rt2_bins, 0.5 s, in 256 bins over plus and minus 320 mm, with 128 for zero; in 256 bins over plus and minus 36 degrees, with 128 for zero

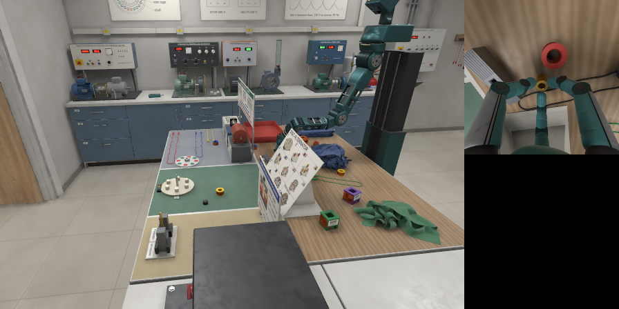R 536 27 39, 0 0 -100, -73 68 0, 23, tips 0 -20 152, 17 10 152, -17 10 152. Base. Camera 1030 1432 752, -12 -90 -42, -99 13 -1

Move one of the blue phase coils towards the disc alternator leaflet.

0 108 131 161 138 126 140 167 128 123 128 132 131 128 124 131 128 128 128 128
